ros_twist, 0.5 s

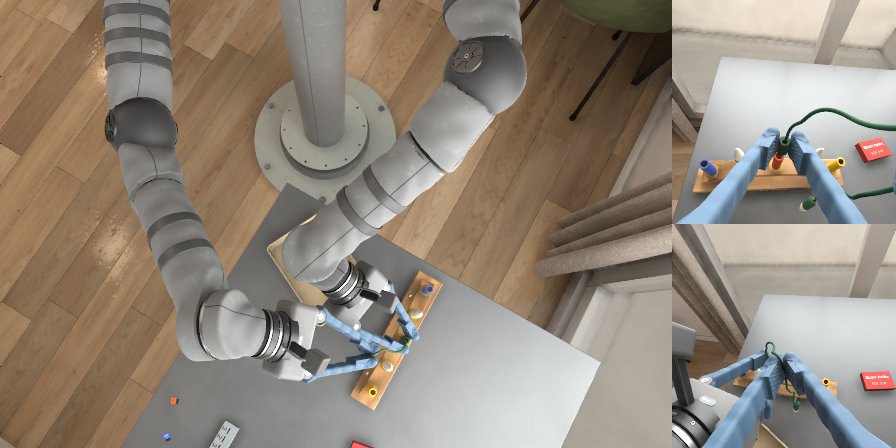R 742 66 1056, 21 76 -62, 96 -26 0, 1. L 725 135 958, 53 59 -61, 74 -67 0, 12. Camera 695 30 1826, -20 0 -98, 5 100 -1

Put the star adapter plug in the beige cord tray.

right_twist: {linear: {x: -0.037, y: -0.033, z: 0.033}, angular: {x: 0.01, y: -0.01, z: -0.20}}
right_gripper: {position: 0.000}
left_twist: {linear: {x: -0.023, y: -0.029, z: 0.041}, angular: {x: 0.00, y: 0.01, z: -0.55}}
left_gripper: {position: 0.000}
